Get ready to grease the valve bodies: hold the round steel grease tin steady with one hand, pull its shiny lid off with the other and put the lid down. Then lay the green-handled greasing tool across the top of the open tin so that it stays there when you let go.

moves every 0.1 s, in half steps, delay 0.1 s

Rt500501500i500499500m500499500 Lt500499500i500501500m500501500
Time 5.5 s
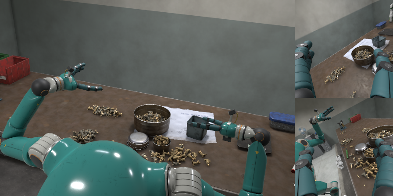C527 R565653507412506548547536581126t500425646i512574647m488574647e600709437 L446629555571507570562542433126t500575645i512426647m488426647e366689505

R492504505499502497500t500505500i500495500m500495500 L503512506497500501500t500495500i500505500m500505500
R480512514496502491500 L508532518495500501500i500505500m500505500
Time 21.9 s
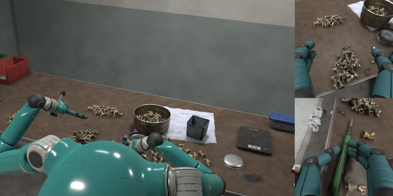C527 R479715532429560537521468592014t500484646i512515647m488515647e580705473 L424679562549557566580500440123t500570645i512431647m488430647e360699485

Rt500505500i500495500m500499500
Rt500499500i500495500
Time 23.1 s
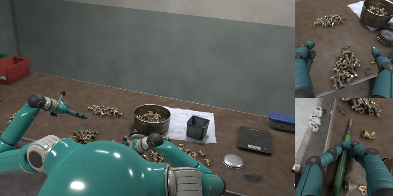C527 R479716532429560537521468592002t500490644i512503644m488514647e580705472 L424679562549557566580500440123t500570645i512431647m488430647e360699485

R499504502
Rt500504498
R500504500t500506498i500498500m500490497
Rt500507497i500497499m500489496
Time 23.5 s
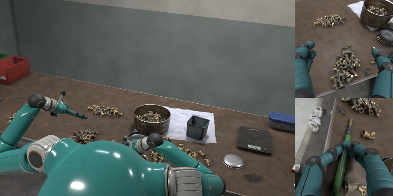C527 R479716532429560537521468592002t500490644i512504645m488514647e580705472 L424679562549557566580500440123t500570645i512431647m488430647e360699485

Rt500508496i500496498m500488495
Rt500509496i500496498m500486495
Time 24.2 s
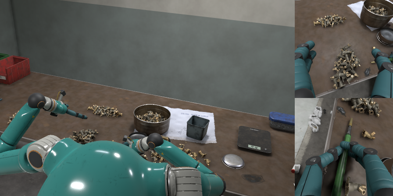C527 R479716532430560537521468592000t500491644i512500643m488514647e580705473 L424679562549557566580500440123t500570645i512431647m488430647e360699485

R499442502t500504498i500502501m500490496
R511432509500504500500t500503499m500490497
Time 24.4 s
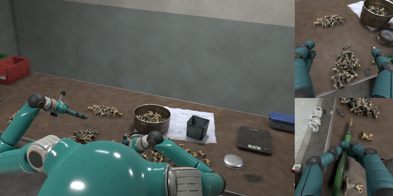C527 R479712532430560537521468592000t500491644i512500643m488514647e580703474 L424679562549557566580500440123t500570645i512431647m488430647e360699485

R530430525500512500500t500505498m500489496
R548446540500520500500t500507497i500499500e515476506
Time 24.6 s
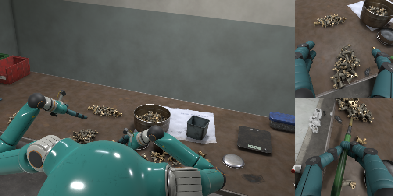C527 R480705533430560538522468592001t500490645i512502644m488514647e581699477 L424679562549557566580500440123t500570645i512431647m488430647e360699485

R564474552500524500500t500509496i500498499m500488495
R572494559500526500500t500511495i500497498m500487494
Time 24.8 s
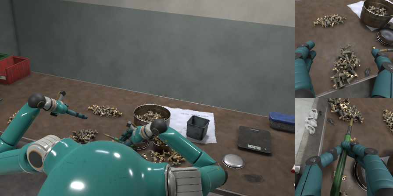C527 R485698537433561543529468590001t500489645i512502644m488513647e582696478 L424679562549557566580500440123t500570645i512431647m488430647e360699485

R572500559500528500500t500512495i500496498m500486494
R565508555502526501500
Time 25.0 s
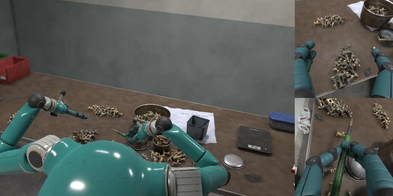C527 R493698544437561549537468587000t500490645i512501643m488513647e585695476 L424679562549557566580500440123t500570645i512431647m488430647e360699485

R550518546502520501500m500485494
R531524534500514500500
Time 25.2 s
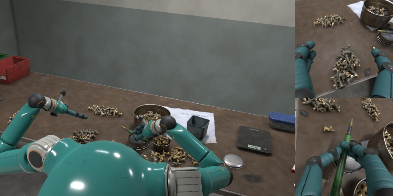C527 R500698550442560555546468583000t500490645i512500643m488514647e587695475 L424679562549557566580500440123t500570645i512431647m488430647e360699485

R512526519
R499526506
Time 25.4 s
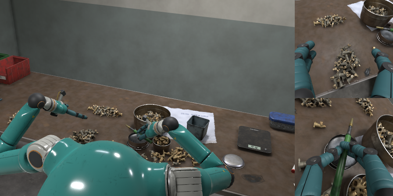C527 R504701554446560558551468580000t500491645i512500643m488514647e587695474 L424679562549557566580500440123t500570645i512431647m488430647e360699485

R496522502
R496514502
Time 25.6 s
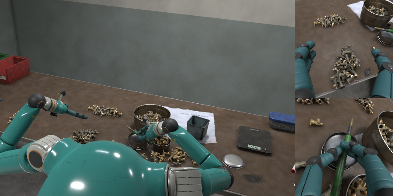C527 R504704555446560559551468580000t500491645i512500643m488514647e587697473 L424679562549557566580500440123t500570645i512431647m488430647e360699485

R497506501
hold
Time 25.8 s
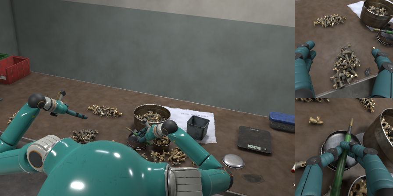C527 R504705556446560559551468580000t500491645i512500643m488514647e586697473 L424679562549557566580500440123t500570645i512431647m488430647e360699485

hold
hold
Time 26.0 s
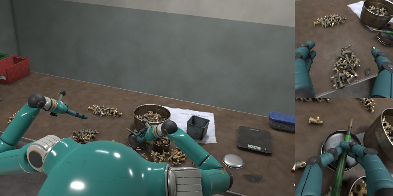C527 R504706556446560559551468580000t500491645i512500643m488514647e586698473 L424679562549557566580500440123t500570645i512431647m488430647e360699485

Rt500506497i500499499m500492497
Rt500501500i500499500m500499500
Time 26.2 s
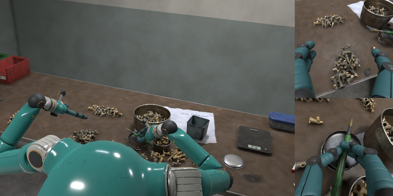C527 R504706556446560559551468580000t500491645i512500643m488514647e586698473 L424679562549557566580500440123t500570645i512431647m488430647e360699485

Rt500498500i500502500m500501500
Rt500497500i500503500m500502500
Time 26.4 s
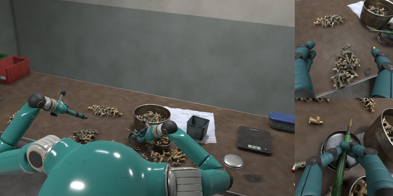C527 R504706556446560559551468580001t500490645i512500643m488515647e586698473 L424679562549557566580500440123t500570645i512431647m488430647e360699485

Rt500496499i500505500m500503499
Rt500492500i500513502m500508500
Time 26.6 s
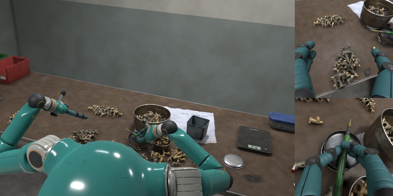C527 R504706556446560559551468580004t500488645i512502643m488516647e586698473 L424679562549557566580500440123t500570645i512431647m488430647e360699485

Rt500490501i500518503m500509500
Rt500491501i500516503m500505500
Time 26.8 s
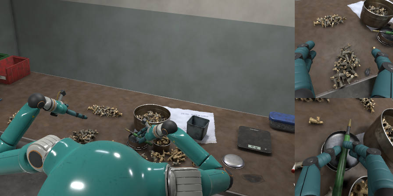C527 R504706556446560559551468580014t500483645i512508644m488520647e586698473 L424679562549557566580500440123t500570645i512431647m488430647e360699485

Ri500511502
hold
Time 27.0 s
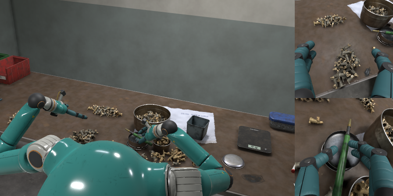C527 R504706556446560559551468580028t500477645i512520646m488523647e586698473 L424679562549557566580500440123t500570645i512431647m488430647e360699485

hold
hold
R503492499i500501500
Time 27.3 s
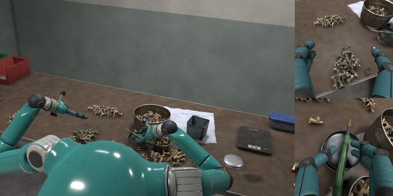C527 R504706556446560559551468580029t500476646i512522646m488523647e586698473 L424679562549557566580500440123t500570645i512431647m488430647e360699485

R506476494
R513458487
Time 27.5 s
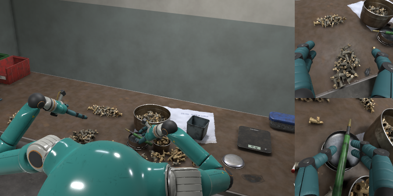C527 R504705555446560559551468580030t500476646i512522646m488523647e586697473 L424679562549557566580500440123t500570645i512431647m488430647e360699485

R521442476
R532430466
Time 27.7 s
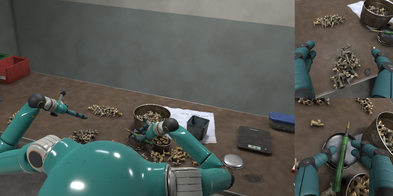C527 R505701554446560559551468580030t500476646i512523646m488523647e588695473 L424679562549557566580500440123t500570645i512431647m488430647e360699485

R543424456e537464485
R545424452
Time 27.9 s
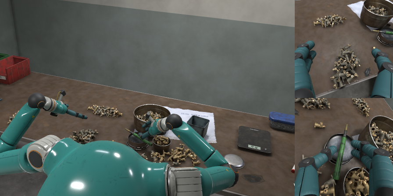C527 R509693550446560559551468580030t500476646i512523646m488523647e592691473 L424679562549557566580500440123t500570645i512431647m488430647e360699485

R541428454
R535440460
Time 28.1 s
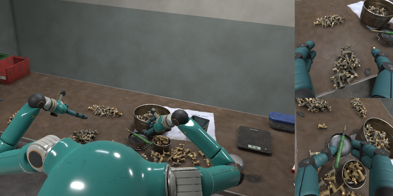C527 R514684545446560559551468580030t500476646i512523646m488523647e596687470 L424679562549557566580500440123t500570645i512431647m488430647e360699485

R527456470
R517472482
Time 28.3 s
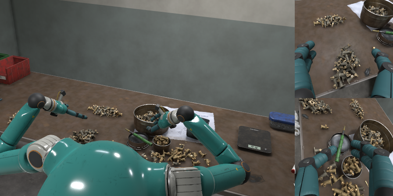C527 R518678540446560559551468580030t500476646i512523646m488523647e600683468 L424679562549557566580500440123t500570645i512431647m488430647e360699485

R507488492
hold
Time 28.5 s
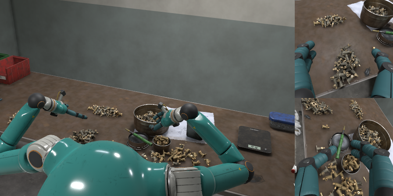C527 R520674538446560559551468580030t500476646i512523646m488523647e601681467 L424679562549557566580500440123t500570645i512431647m488430647e360699485

R499500502500502500500
hold
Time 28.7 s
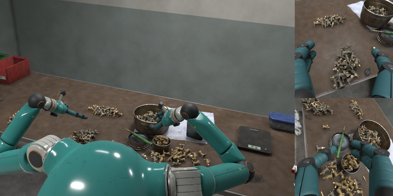C527 R520674538446560559551468580030t500476646i512523646m488523647e602681467 L424679562549557566580500440123t500570645i512431647m488430647e360699485

R500500500500500500500
hold
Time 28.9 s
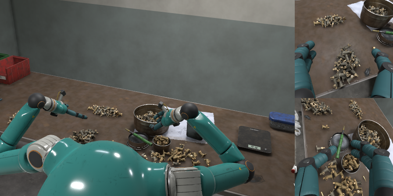C527 R520674538447560559552468579030t500476646i512523646m488523647e601681467 L424679562549557566580500440123t500570645i512431647m488430647e360699485

hold
hold
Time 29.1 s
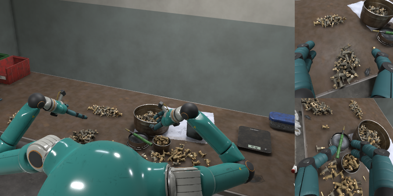C527 R520674538446560559552468579030t500476646i512523646m488523647e602681467 L424679562549557566580500440123t500570645i512431647m488430647e360699485

hold
hold
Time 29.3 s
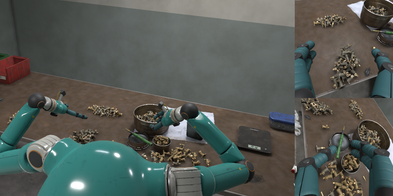C527 R520674538446560559552468579030t500476646i512523646m488523647e602681467 L424679562549557566580500440123t500570645i512431647m488430647e360699485

hold
hold
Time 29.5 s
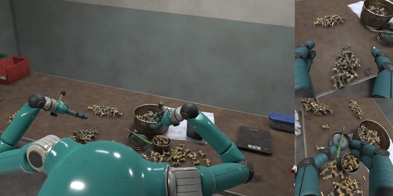C527 R520674538446560559552468579030t500476646i512523646m488523647e602681467 L424679562549557566580500440123t500570645i512431647m488430647e360699485

done
